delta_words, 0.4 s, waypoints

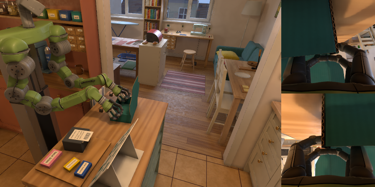R -109 752 969, 77 62 -13, 17 0 99, 4, tips 19 -11 129, 18 9 130, -18 5 127, -18 -5 127. L -70 753 1186, 78 62 -5, 16 -13 98, 6, tips 18 12 129, 18 -10 128, -18 -5 126, -18 6 126. Base. Camera 808, 2 51 86, 100 -3 0

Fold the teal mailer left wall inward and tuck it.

R right 4 down 3 tipaway 0 close 4t500510495i500486491m500490496r500510495 L right 5 down 3 tipaway 0 close 6t500490496i500514493m500509496r500490496 B500500500
